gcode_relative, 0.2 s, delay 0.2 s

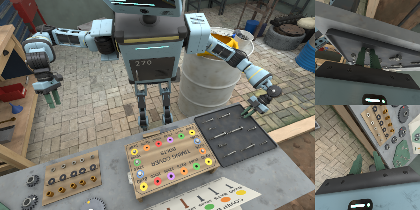R 344 -498 267, 43 0 -90, 89 -16 42, 33. L 353 556 21, 16 -61 -78, 96 26 -1, 15. Base. Camera 886 -35 838, -64 5 -77, 10 99 -2

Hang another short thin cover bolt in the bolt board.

T2 G91 G1 X4.2 Y-8.0 Z31.6 A1.1 B-1.6 C-2.2 S0.0
